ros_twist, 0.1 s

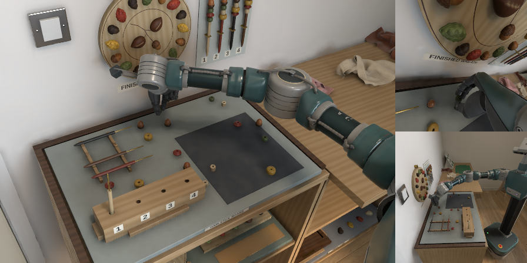R 722 -301 78, 0 0 -100, 32 -95 0, 10, tips 15 34 124, 24 59 125, 6 59 125, -10 42 56, -22 42 52. Base. Camera 224 427 785, 33 -66 -67, -87 -49 5

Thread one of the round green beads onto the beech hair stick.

twist: {linear: {x: -0.069, y: 0.185, z: 0.129}, angular: {x: -0.03, y: -0.01, z: 0.54}}
gripper: {position: 0.000}
thumb: {thumb_x: 0.000, thumb_y: 0.000, thumb_z: 0.000}
index: {index_x: 0.000, index_y: 0.000, index_z: 0.000}
middle: {middle_x: 0.000, middle_y: 0.000, middle_z: 0.000}
ring: {ring_x: 0.000, ring_y: 0.000, ring_z: 0.000}
little: {little_x: 0.000, little_y: 0.000, little_z: 0.000}
cmd_vel: {linear: {x: 0.000, y: 0.000}, angular: {z: 0.00}}
